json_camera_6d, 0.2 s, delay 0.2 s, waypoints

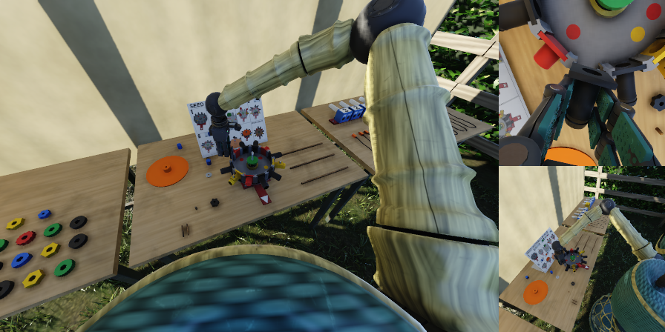R -118 -73 787, 1 67 74, -14 73 -66, 27. Base. Head -4 48. Camera 1492, 0 -67 -74
{"arm": {"position": [-0.118, -0.073, 0.787], "rotation": [0.990, 0.101, -0.100, -0.142, 0.734, -0.664], "gripper": 0.027}, "base": [0.000, 0.000, 0.000], "head": [-0.064, 0.838]}

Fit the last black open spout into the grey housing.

{"arm": {"position": [-0.117, -0.070, 0.790], "rotation": [0.990, 0.099, -0.098, -0.139, 0.734, -0.664], "gripper": 0.017}, "base": [0.000, 0.000, 0.000], "head": [-0.064, 0.838]}
